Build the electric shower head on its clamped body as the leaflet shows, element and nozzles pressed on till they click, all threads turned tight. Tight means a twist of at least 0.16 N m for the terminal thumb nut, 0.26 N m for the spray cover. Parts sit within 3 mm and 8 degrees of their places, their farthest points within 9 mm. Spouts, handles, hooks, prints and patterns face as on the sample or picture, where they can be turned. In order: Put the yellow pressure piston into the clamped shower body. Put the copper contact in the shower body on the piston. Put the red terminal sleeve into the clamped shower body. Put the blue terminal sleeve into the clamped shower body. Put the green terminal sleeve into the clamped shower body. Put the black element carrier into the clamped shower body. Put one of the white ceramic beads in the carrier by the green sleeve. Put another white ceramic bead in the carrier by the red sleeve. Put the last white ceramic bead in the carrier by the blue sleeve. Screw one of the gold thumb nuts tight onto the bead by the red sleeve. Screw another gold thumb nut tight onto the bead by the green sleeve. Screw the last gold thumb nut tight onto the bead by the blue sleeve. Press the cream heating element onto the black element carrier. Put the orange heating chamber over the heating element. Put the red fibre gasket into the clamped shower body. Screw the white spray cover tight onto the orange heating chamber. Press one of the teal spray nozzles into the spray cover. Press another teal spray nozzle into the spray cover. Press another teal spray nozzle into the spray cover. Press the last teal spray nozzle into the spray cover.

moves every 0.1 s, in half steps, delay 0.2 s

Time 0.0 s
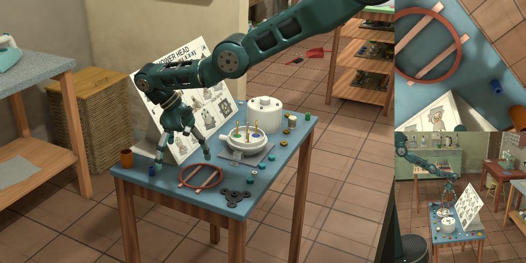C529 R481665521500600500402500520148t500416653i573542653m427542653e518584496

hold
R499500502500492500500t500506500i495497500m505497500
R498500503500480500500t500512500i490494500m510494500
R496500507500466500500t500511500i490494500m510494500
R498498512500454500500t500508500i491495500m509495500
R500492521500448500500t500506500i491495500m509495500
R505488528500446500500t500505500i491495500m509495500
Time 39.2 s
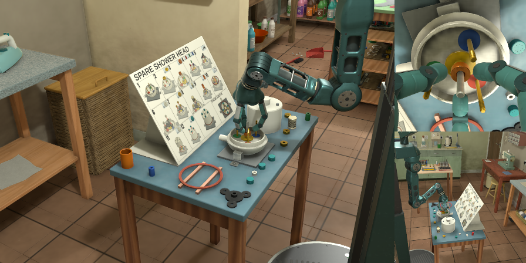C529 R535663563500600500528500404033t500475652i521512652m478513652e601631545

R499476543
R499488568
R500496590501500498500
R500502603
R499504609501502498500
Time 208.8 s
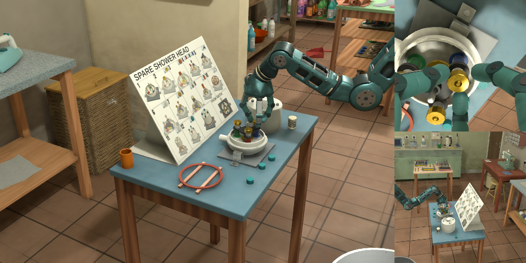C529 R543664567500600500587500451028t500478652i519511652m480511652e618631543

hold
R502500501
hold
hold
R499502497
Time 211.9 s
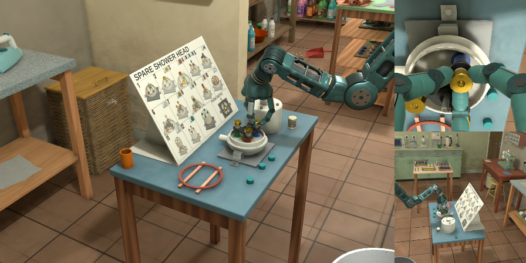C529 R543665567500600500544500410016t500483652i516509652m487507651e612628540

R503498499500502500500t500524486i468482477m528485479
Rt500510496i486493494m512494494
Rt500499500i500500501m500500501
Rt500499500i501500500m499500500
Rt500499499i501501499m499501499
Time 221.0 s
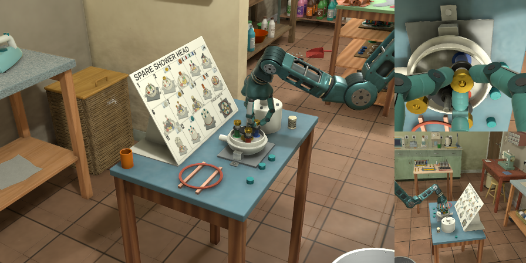C529 R542665567500600500544500410016t500484651i517510652m488507651e612628540

Rt500507497i489493495m510495495
Rt500499500i500500501m499500500
Ri501500500
Rt500499499i501501499m499501499
Rt500499499i502501499m499501499
Rt500497500i504502500m495503500
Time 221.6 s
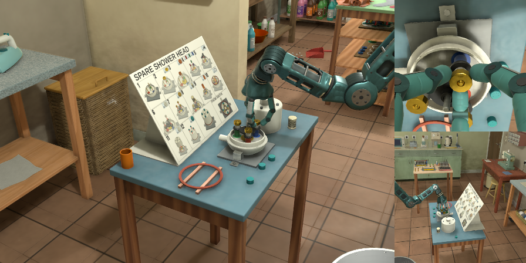C529 R543664567499600500543500410022t500480652i518511653m485509652e612628540

Rt500495500i503502500m493504501
R500500500t500495500
Rt500498501m497502501
hold
hold
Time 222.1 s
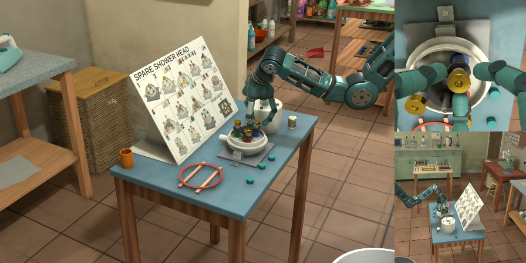C529 R543664567500600500543500410034t500475653i522513652m478513652e612628540

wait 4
R502498501
hold
hold
hold
R500500500500464500500
R500500500500426500500
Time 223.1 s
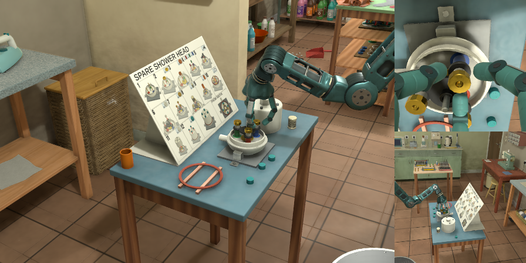C529 R543664567500600500543500410034t500475653i522513652m478513653e612628540

R500500500500410500500
R499500502500416500500
R499500502500448500500
R500500500500480500500
hold
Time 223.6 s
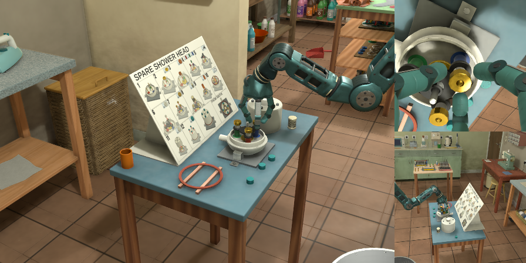C529 R543664567500600500588500452034t500475653i522513652m478513653e618631543

R500500500
Rt500504500i498499500m503498500
Rt500506500i496498500m505497500
Rt500506500
Rt500506500i496498500m505497500
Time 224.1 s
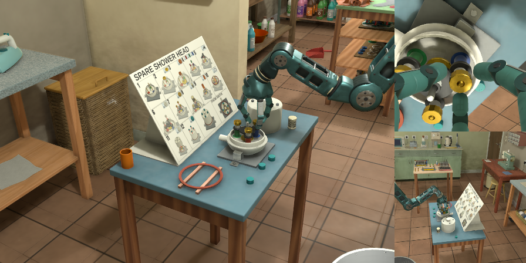C529 R543664567500600500590500456030t500477653i521512652m479512653e618631543

Rt500506500i496498500m505497500
Rt500501499i496498500m505497500
Rt500507497i493496497m508495496
Rt500519489i478488486m522487485
Rt500530482i467481474m533481473
Rt500532479i465480471m535480469
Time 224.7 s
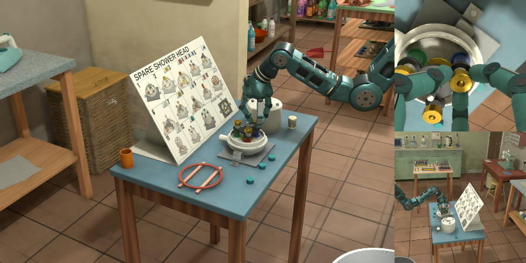C529 R543664567500600500590500456019t500482653i516509653m485509653e618631543

R500498500500506500500t500531480
R500498500500528500500i466480472m534480471
R502498501500552500500
R502498501500564500500
R504498500500562500500
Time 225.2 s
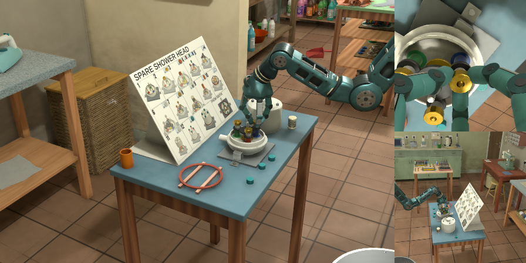C529 R543664567500600500583500444016t500484652i515509651m486508652e617631542

R506498501500540500500
R507498499t500528482m532481473
R507498499501506498500
hold
hold
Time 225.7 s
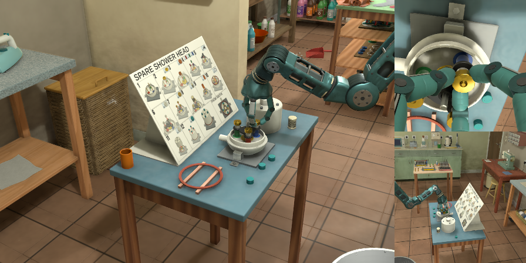C529 R542664567499600500559500419016t500486651i517510652m487507651e614629541

R507498499500522500500i464478470
R507498499500538500500
R508498498500530500500
hold
hold
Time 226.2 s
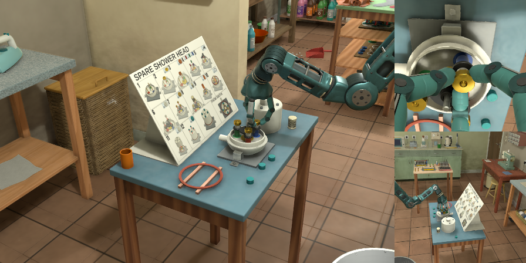C529 R542664567500600500546501411016t500486651i517510652m487507651e612628540

R508498498499504497500t500522488i471482480m526486482
Rt500508496i489493495m510495495
Rt500499500i500500501m499500500
Ri501500500
Rt500499499i501501499m499501499
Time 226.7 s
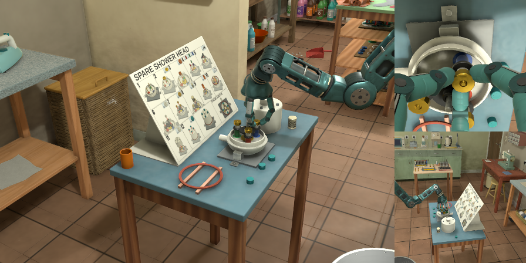C529 R542664567500600500544500410018t500484652i518510653m487508652e612628540

Rt500500499i502501499m499500499
Rt500495499i505503500m496503500
Rt500494499i503502500m494503500
Rt500494500i501501500m494503501
Rt500497501m497502501
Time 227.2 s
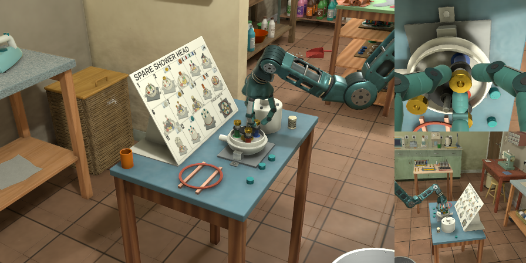C529 R543664567500600500543500410028t500478652i522512652m482510651e612628540

Rt500500501
hold
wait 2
R500488500t500495500i504502500m496502500
R500478500
R502470501
